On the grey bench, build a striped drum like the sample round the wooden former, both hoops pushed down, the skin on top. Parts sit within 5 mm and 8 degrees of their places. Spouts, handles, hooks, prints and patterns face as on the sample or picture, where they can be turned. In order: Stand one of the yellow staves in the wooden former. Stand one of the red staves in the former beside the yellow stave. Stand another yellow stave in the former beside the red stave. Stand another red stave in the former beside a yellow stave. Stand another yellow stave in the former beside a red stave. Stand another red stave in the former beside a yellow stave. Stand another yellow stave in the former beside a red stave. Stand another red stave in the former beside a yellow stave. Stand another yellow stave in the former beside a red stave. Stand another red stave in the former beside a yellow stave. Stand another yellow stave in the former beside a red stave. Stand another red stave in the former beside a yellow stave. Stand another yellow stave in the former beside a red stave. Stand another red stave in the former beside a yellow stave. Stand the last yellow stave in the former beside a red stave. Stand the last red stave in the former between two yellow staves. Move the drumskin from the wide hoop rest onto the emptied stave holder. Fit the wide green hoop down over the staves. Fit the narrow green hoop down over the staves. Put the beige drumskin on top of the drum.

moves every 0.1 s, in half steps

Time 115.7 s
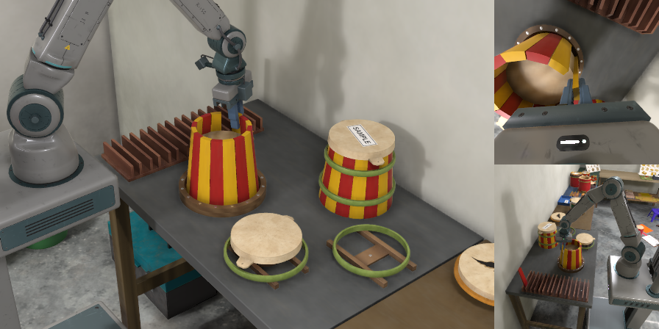C533 R498734649510599505551490585010e439612615

R500508500
hold
hold
R500500500500500500522
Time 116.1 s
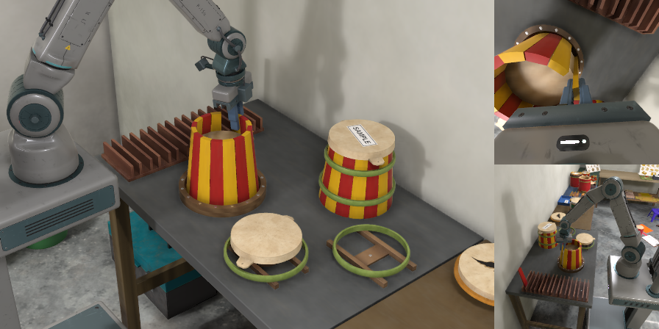C533 R498735649510599505551490585010e440612615

hold
hold
hold
R498490500
R496470499
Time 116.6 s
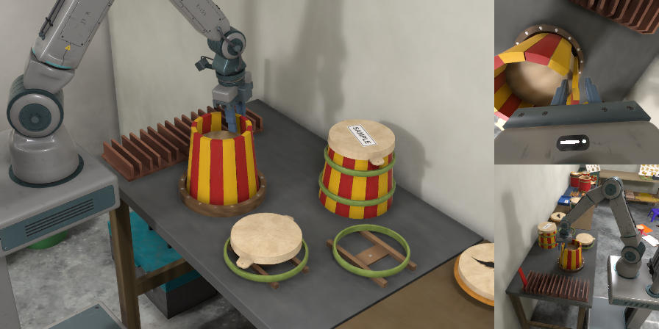C533 R498734649510599505551490585032e439612615

R494446501
R493428504
R494428525
R496442557498504501500
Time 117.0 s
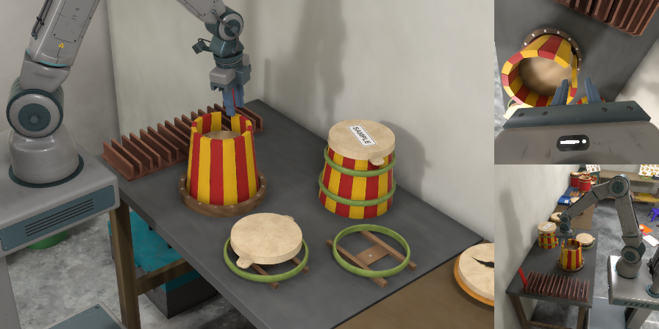C533 R497722651511599505551490585032e432608613

R500464593495510505500
R502484618492516506500
R504496629492520506500
R503502632492520506500
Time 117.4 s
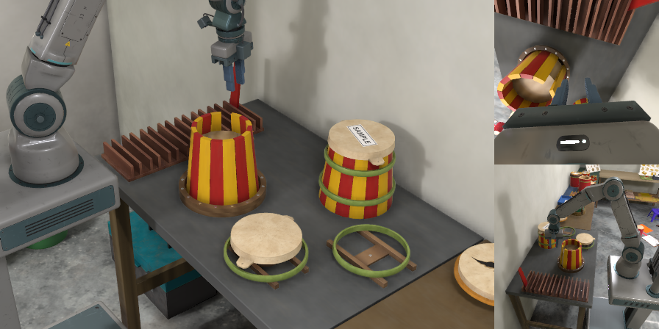C533 R497717672507600500559496580032e436612624

R503502632492520506500
R503502632492520506500
R503500632492520506500
R503500630494520507500
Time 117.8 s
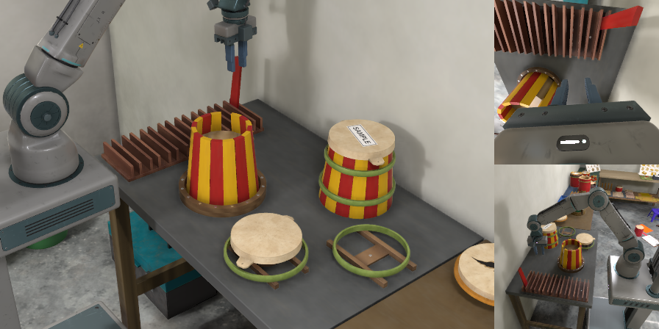C533 R498717698502600493570503571032e443624641

R504502629494518507500
R505502625494518507500
R503510614497516505500
R502528593497512503500
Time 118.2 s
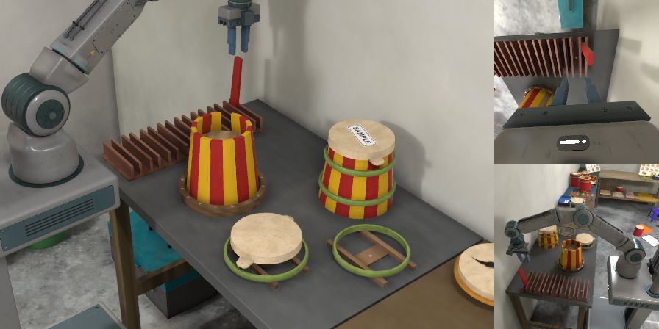C533 R498718723496599489578510561032e448644661

R503548564500506502500
R500566533
R500570508
R498560493
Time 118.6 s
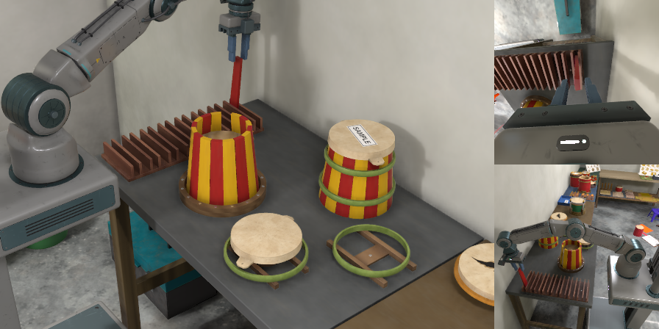C533 R498730732495599488580511559032e450657669

R499544494
hold
R500506500
hold
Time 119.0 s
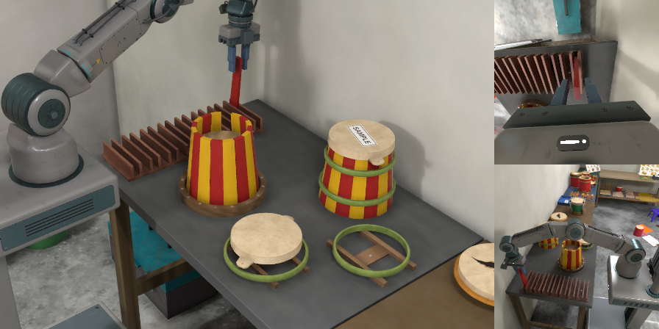C533 R498735731495599489580511559032e451658668

hold
R500500500500500500468
hold
hold
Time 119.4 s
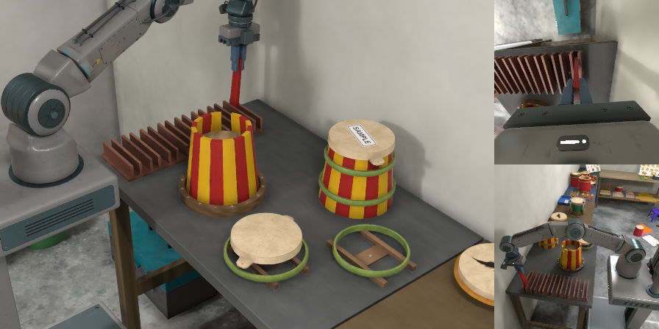C533 R498735731495599488580511559010e451658668

hold
R500492500
R500474500
R502452500
